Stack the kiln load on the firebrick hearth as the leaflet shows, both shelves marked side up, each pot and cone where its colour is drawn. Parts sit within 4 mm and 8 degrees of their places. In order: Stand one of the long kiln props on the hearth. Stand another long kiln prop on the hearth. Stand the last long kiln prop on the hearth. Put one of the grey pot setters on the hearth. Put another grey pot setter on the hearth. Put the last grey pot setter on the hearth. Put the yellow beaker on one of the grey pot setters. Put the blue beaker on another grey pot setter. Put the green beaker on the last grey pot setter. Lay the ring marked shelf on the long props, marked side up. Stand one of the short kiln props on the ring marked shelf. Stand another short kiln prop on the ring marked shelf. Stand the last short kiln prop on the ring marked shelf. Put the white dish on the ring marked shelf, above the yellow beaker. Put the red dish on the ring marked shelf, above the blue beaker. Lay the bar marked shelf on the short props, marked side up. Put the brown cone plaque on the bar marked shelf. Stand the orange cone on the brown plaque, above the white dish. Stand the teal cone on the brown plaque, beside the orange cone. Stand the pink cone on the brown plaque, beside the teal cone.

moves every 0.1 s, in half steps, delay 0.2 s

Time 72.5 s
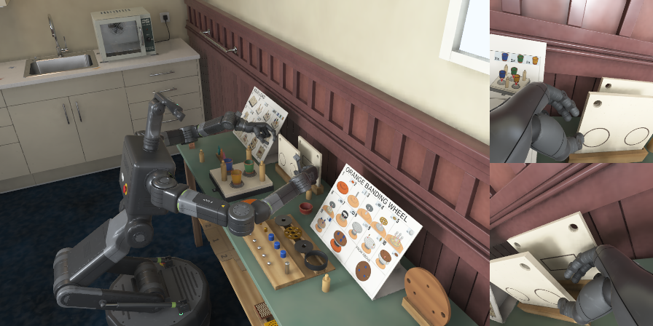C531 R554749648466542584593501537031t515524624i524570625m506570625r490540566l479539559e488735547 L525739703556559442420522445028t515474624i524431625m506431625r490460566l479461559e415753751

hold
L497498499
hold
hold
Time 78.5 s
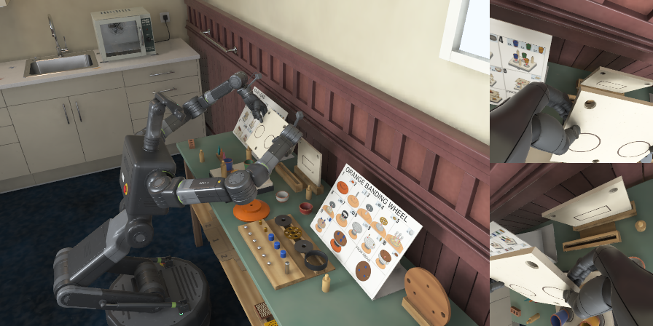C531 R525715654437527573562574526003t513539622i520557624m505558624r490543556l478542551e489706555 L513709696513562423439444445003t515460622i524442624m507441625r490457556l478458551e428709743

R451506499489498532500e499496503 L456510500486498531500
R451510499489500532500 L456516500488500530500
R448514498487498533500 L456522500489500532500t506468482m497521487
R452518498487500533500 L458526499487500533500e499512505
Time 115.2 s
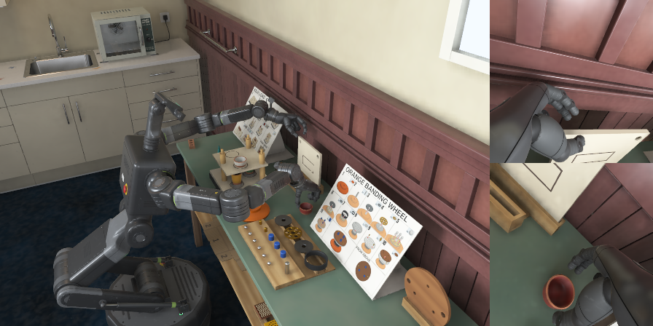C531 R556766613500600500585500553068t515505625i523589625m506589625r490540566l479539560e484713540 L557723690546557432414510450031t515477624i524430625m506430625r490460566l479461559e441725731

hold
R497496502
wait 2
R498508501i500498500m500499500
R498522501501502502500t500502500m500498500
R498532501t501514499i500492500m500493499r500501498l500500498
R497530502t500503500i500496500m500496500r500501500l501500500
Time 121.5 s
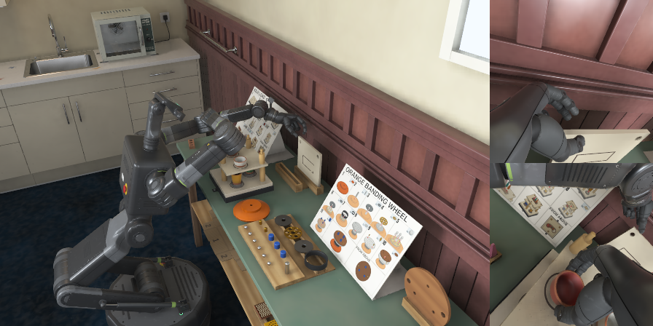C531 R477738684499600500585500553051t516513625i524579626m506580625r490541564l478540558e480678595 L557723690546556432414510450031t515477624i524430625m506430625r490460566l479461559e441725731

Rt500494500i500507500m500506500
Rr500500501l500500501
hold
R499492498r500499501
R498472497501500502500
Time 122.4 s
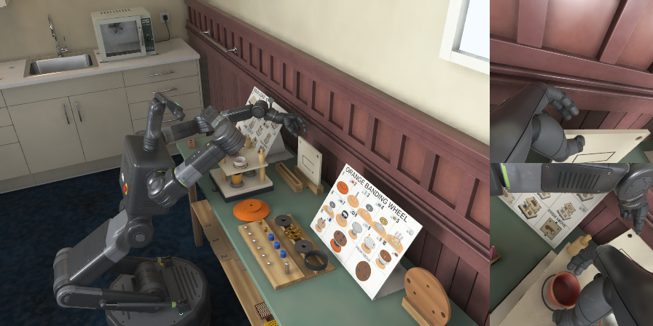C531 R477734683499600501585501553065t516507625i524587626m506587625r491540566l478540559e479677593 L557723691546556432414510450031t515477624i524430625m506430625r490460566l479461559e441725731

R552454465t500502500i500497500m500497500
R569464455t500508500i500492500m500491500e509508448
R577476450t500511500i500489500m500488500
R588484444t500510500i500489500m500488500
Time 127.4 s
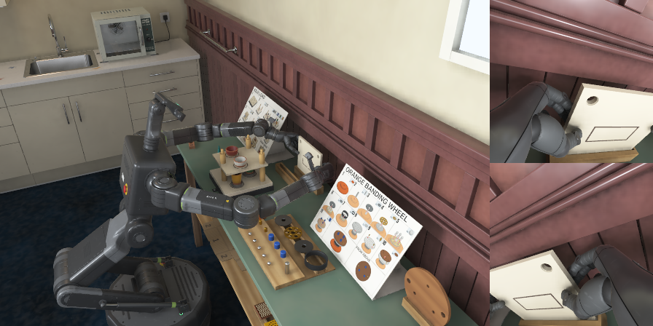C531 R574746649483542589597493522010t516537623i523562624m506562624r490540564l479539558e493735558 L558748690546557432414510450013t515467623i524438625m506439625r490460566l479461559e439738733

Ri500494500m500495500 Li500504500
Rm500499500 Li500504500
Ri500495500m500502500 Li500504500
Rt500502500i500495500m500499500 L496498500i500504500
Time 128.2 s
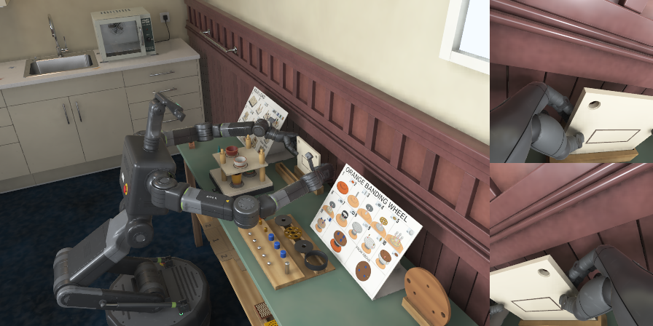C531 R574746649483542589597493522007t515531624i524552626m506555625r490540566l478539559e493735558 L557748690546557432414510450016t515472624i524446626m506436625r490460566l479461560e439738733

Rt506539479i496479489m497481489r500500497l501500498 Lt505462480i495520489m499518490r500500497l501500497
Rl500500498 Lt505466482i495521489m499513493r500500497l501499497
Rr500500497l500500498 Lt505465482i495524488m499513494r500500497
Rl500500498 Lr500500497l500500498
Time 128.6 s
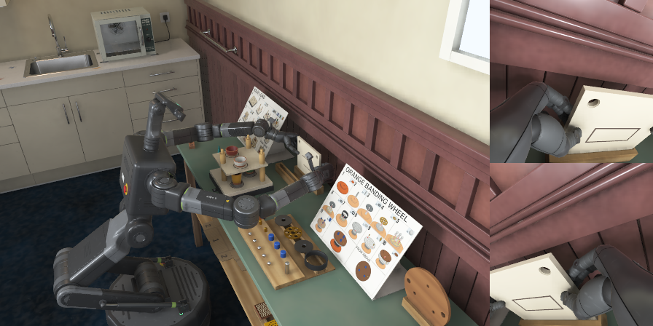C531 R574747649483542589597493522003t515535623i524553625m507554624r490540562l479539556e493735558 L557748690546557432414509450004t515464622i523446625m506444622r490460563l479461557e439738733

Lr500500497l500500498
Rt505538479r500501498l500501498 Lt505465481m501513493l500500498
Lr500499497l500499498
hold
Rr500501499l500501499
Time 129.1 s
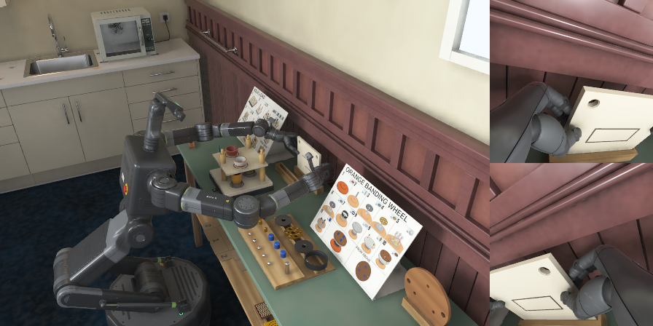C531 R574747649483542589597493522003t515535623i524553625m507553624r490540558l479540553e493735558 L557748690546557432414510450004t515464623i523446625m504445622r490460559l479460553e439738733

R497494499 Lr500499499l500499498
R497492499
Rr499501499l500501499
Lr499499499
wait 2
R496468498 L497470502
R494440497500502500500 L495442503
R491412496 L492412502
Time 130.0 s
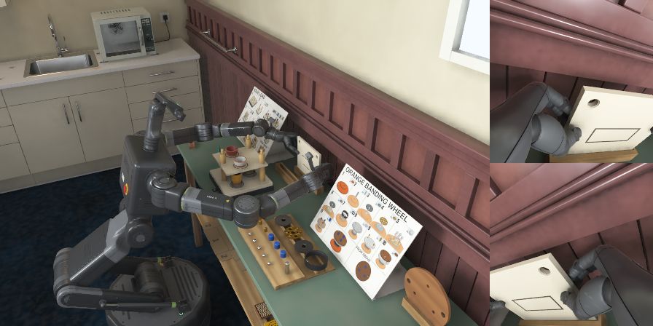C531 R574746649482542589597493522003t515535623i524553625m507553624r490542556l478542551e493735558 L557748690546557432414509450003t515464623i523446625m504445622r490458556l478458551e439738733

R485404497499502503500 L483404503498500501500
R477402500495500512500m497480487r500501499 L475402505494500510500
R470408501491500521500 L469408506490500519500e504436495
R469416502490500527500 L465416507490500527500
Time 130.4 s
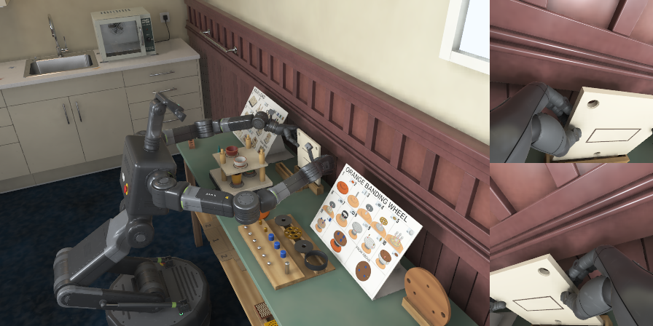C531 R573734649483542589597494522003t515535623i524552625m507554625r490542556l478542551e493728557 L557735690546557431414509450004t515464623i523446625m504444623r490458556l478458551e440732733

R469428502488500530500 L465426507489500529500
R469438502487500533500 L466436508488500530500
R469442502487502533500 L466440508486500531500
R464444502486502531500 L461442509486500531500
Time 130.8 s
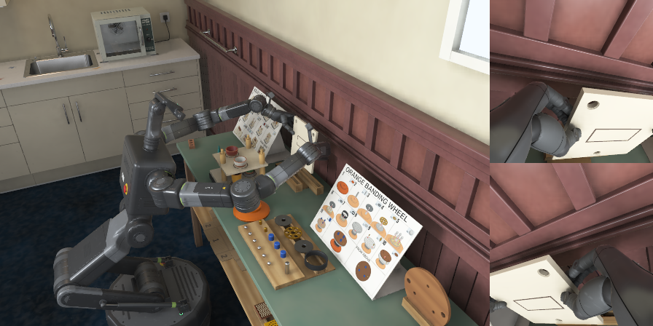C531 R567719649475544586597511522003t515534623i524552625m507553624r490543556l478542551e492715558 L551720691536559428414492450004t514464623i523446625m504444623r490458556l478458551e440720732

R462444502486500531500 L457444506487500533500m501514492r500499500
R457448502488500530500e496450537 L456448507487500533500
R457452502489500532500 L454450508486500531500
R455456503487500533500t507539479i495481490 L451454508486500531500
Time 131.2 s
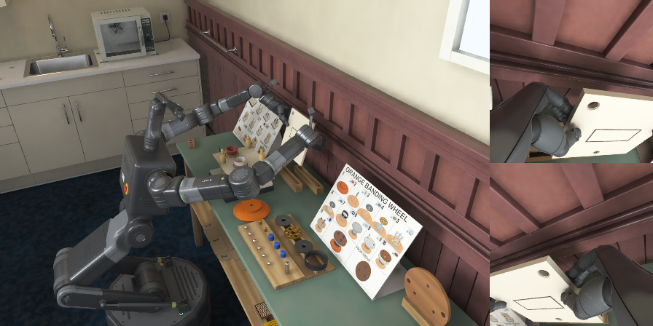C531 R561709650466545582592534519003t515534623i524552625m507554624r490543556l478542551e492705563 L544711692524559423418469451003t514464623i523447625m506444623r490458556l478458551e441711728

R454460504487500533500 L448458507488500530500
R451464503486500531500 L446462506488502530500
R448468502486500531500 L443464505486502531500
R445472502487500533500 L440470505487502533500
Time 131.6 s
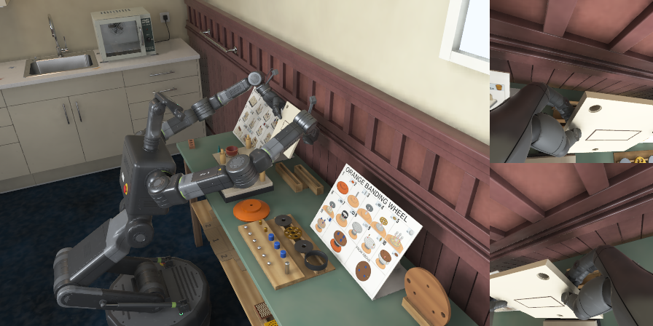C531 R552701651456544579583554516003t514534623i523552625m507554624r490543556l478542551e490697569 L536703692512555418428448455003t515464623i523447625m509445623r490457556l478458551e442702723

R443478501487500533500 L439476506487500533500
R441484502487500533500 L436482505486500531500t507465481m496515491
R441490502484500532500 L434486506488500530500
R439494503485500534500 L433492509488502530500
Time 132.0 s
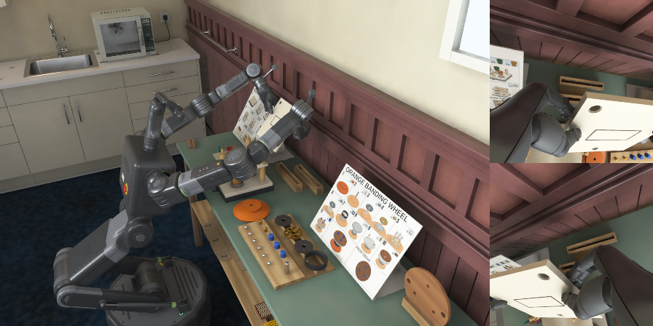C531 R542696652448540575569571510003t514534623i523552625m507554624r490543556l478542551e489692574 L525698693500549413441430461003t514464623i523447625m509444623r490457556l478458551e441697720

R438498501487500533500t508538479m498479486 L433498509487500533500
R437506500487500533500 L432506507487500533500m504514492e485512534
R439512499486500531500 L433512504487500533500e482516541
R437520500487500533500 L432518507487502533500e479524543
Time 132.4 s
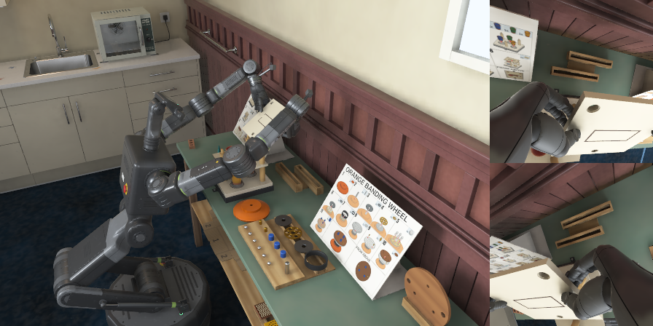C531 R531695653439534572552585503003t514534623i523552625m506554624r490543556l478542551e488691575 L513696694491540409457416467003t513465623i523447625m501445623r490457556l478458551e439698724

R438526501487500533500 L434524506487502533500m496515490e482534541
R440534500487500533500e505516488 L438530504486502531500e477534544
R444538500485498534500e505516488 L439536503486500531500e474536547
R443546498485498534500 L442542504487500533500e478542541
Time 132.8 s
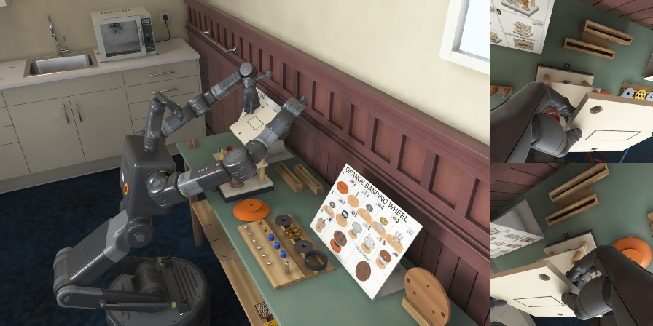C531 R519699654433526570533594496003t513534623i522552625m506554624r490543556l478542551e489693571 L501700695483530406476406475003t515465623i523447625m509445623r490457556l478458551e435703734

R446552499487500533500 L442548504487502533500e480548537
R448564498488500530500 L446560503488502530500
R452570498489500525500 L448568502489502525500
R464566498492500518500 L460564503493500516500t508465481m496516490
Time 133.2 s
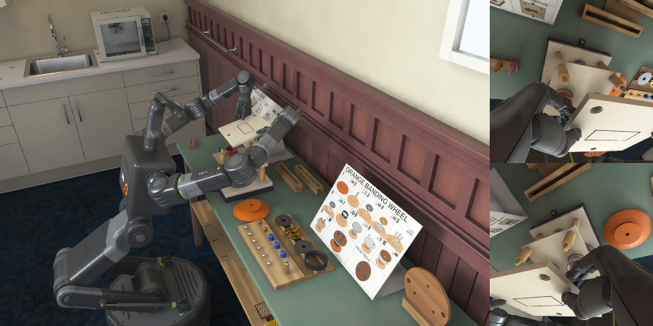C531 R508707654428517567512598487003t513534623i522552625m506554624r490543556l478542551e489697567 L490708695478517404497401483003t515465623i523447625m509444622r490457556l478458551e430711743

R477554497494500510500 L473550502496500509500
R490530494 L487526501
Lt509465481i495521489m501515492
R500500496 L496498500
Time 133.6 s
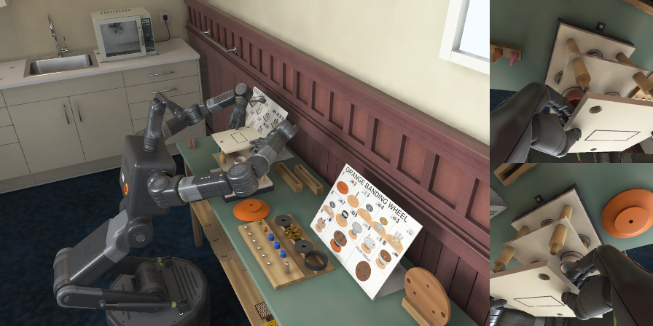C531 R501720655427512567500598482003t514534623i523552625m506554624r490543556l478542551e491703562 L483721695477509403509401489004t514465623i523447625m504444622r490457556l478458551e424722750

hold
Lm504513492
R500504496501498502500 L497500502
R499516494505498501500 L496506500505500501500
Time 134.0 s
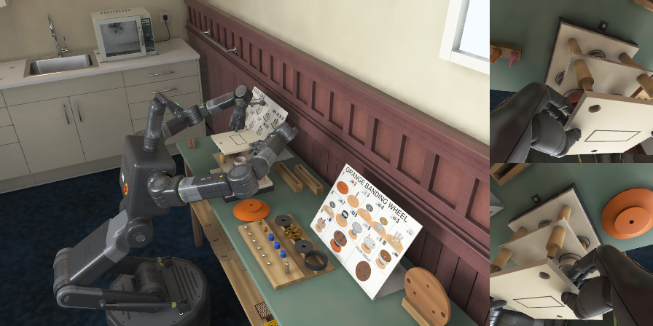C531 R500721654426512567499598482003t514534623i523552625m506554624r490543556l478542551e491704562 L483722695476508403510401489004t514465623i524447625m501444623r490457556l478458551e424723750

R499526494 L496512500507500500500i494522488m501516491
R499528494503500501500t509538479m499478485 L496516500
R498524497e502508499 L496520500
R498524497i496482491 L497522502
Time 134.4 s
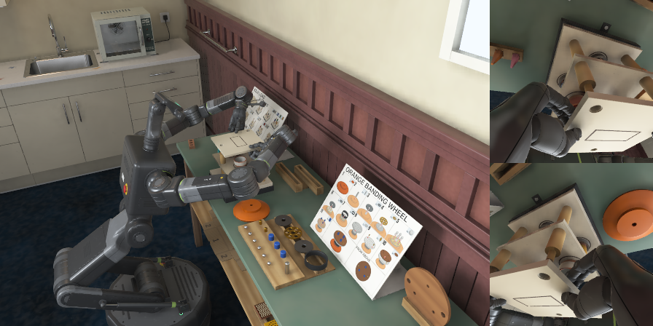C531 R500724654426510566499599484003t514534623i522552625m506554624r490543556l478542551e491706561 L483724695476511403510401486004t515464623i524447625m505444623r490457556l478458551e424723750

R498520497 L497520502m497516490
R498520497 L496516500
R498516497 L496512500
R498512497i494483492 L497508502
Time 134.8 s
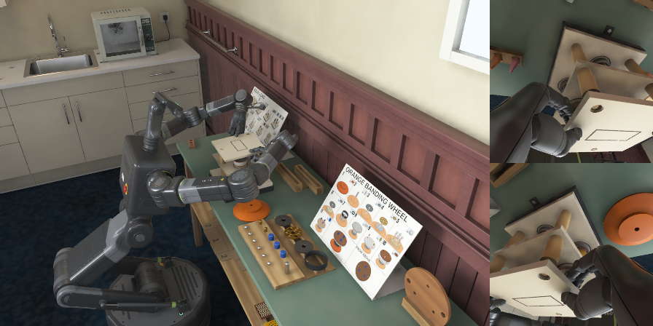C531 R500729654426509567499599485003t514534623i525552625m506554624r490543556l478542551e491708560 L483729695476512404510402486004t516464623i524447625m507444622r490457556l478458551e423725751

Rt504521492i497491496m499488493 L497504502t504481493i497511495m501508496
R500500496t500499500i501500500m500499500 Lt501500500i501500500m501500500
R500500496i501501500m500501500 L497498499t500501500i500499500m501499500
Rt500499500i500502500m501501500 L497498499t500501500i500498500m500498500
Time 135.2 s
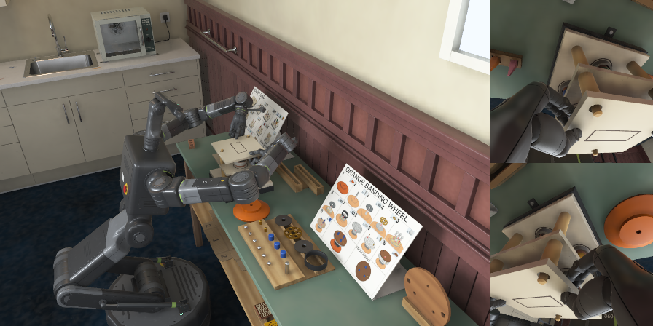C531 R500732654426509567499599485003t515534623i524552625m505554624r490543556l478542551e492709560 L483732695476511403510401486004t515465623i524447625m503444622r490457556l478458551e422727751

Rt500499499i499502499m500502499 Lt500501500i499498500m500498500
Rt500498499i500502499m500502499 Lt500502500i500498500m500497500
Rt501494500i500510500m500508500r500499504l500498503 Lt500505500i500491500m500493501r500501502l500501503
Ri500510501m501508501l500499503 Li500491500m501494502r500502506
